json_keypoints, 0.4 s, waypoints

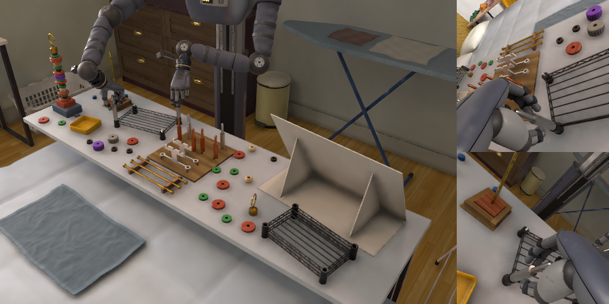R 516 -306 103, 0 0 -100, -96 28 0, 23, tips 15 27 124, 24 66 125, 7 65 125, -10 40 66, -21 39 60. L 409 -64 103, 0 -1 -100, -98 -17 0, 23, tips 15 -28 124, 24 -65 125, 6 -66 125, -10 -40 66, -22 -39 60. Base. Camera 1906 650 982, -78 -26 -57, -31 95 0
{"right": {"points": [515.5, -306.1, 222.5, 536.7, -311.6, 102.6, 495.3, -299.4, 102.5], "thumb": [15.3, 27.5, 124.4], "index": [23.9, 65.7, 125.5], "middle": [6.7, 65.4, 124.8], "ring": [-9.7, 39.9, 66.3], "little": [-21.3, 39.1, 60.0]}, "left": {"points": [408.9, -62.8, 223.0, 388.3, -67.3, 102.9, 430.3, -59.9, 103.0], "thumb": [15.0, -27.9, 124.0], "index": [23.7, -65.2, 125.1], "middle": [6.0, -65.9, 125.0], "ring": [-9.7, -40.4, 65.6], "little": [-21.7, -38.8, 59.6]}, "base": [0.0, 0.0, 0.000]}

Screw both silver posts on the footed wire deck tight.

{"right": {"points": [515.6, -305.9, 222.3, 532.3, -310.5, 102.4, 499.9, -300.6, 102.3], "thumb": [15.3, 32.5, 124.4], "index": [23.9, 60.7, 125.5], "middle": [6.7, 61.4, 124.8], "ring": [-10.5, 40.0, 65.8], "little": [-20.9, 38.3, 59.5]}, "left": {"points": [409.1, -62.8, 222.8, 392.1, -66.0, 102.8, 426.5, -60.2, 102.9], "thumb": [14.9, -31.9, 124.0], "index": [23.7, -61.2, 125.1], "middle": [6.0, -61.9, 125.0], "ring": [-9.7, -40.4, 65.3], "little": [-21.4, -38.9, 59.0]}, "base": [-0.1, 0.0, 0.000]}
